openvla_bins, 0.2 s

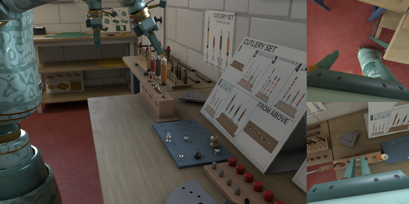R 19 -183 1081, 45 80 40, 25 32 -92, 17. L -258 -268 1421, 1 94 33, 24 32 -92, 110. Base. Camera 402, -1 -94 -33

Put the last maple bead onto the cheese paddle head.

128 132 130 128 128 128 0 128 128 128 128 128 128 255 128 128 128
